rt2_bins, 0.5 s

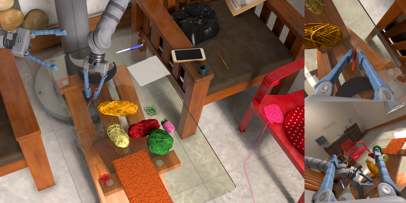R 454 -257 331, 68 73 -7, 66 -65 -39, 124. L 474 -155 17, 30 -37 -88, -78 -63 0, 13. Camera 1523 -622 1465, -48 37 -80, 56 83 4

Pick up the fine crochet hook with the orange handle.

0 128 128 128 128 128 128 0 129 127 124 128 128 128 239
